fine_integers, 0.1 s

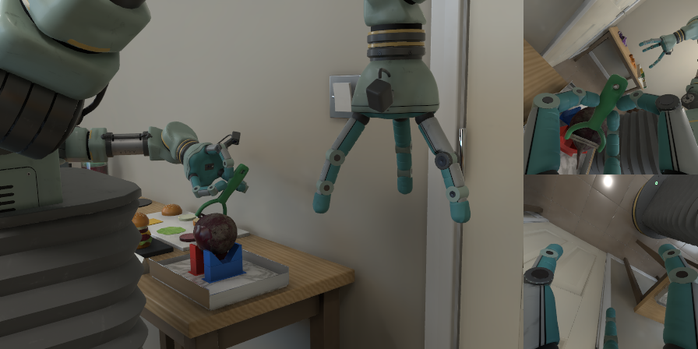R 396 -347 251, 0 0 -100, 0 100 0, 142, tips 0 -82 147, 71 41 147, -71 41 147. L 508 137 185, -5 -96 -27, -5 -26 96, 21, tips 0 17 130, 22 -12 133, -12 -3 129. Base. Camera -84 -739 386, 60 78 -17, 79 -61 -3
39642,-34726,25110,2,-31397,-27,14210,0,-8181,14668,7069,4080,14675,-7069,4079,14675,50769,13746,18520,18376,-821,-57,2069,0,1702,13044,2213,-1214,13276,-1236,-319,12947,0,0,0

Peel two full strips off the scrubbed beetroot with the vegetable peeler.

39703,-34737,25086,2,-31405,-26,14210,0,-8180,14669,7068,4079,14675,-7068,4079,14675,50697,12458,18281,18749,-957,-233,593,0,1387,12838,994,-529,12571,-555,-512,12674,-7,18,0
